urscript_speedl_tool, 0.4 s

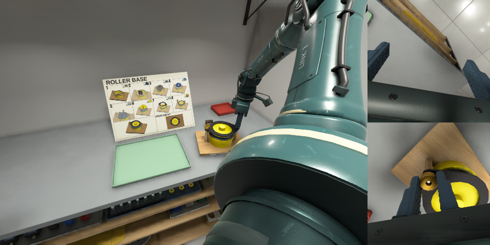R 244 381 538, 0 100 0, -42 0 -91, 24. L -372 172 116, 0 100 0, -67 0 -74, 110. Base. Head -48 35. Camera 495, 0 57 82, 100 0 0

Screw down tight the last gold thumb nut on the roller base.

speedl(in_tool([-0.001, 0.000, 0.000, 0.01, 0.00, 0.81]), a=5) # right
rq_move(176) # right
speedl(in_tool([0.000, 0.000, 0.000, 0.00, 0.00, 0.00]), a=5) # left
rq_move(0) # left
set_base([0.000, 0.000, 0.000])
set_head([0.00, 0.00])
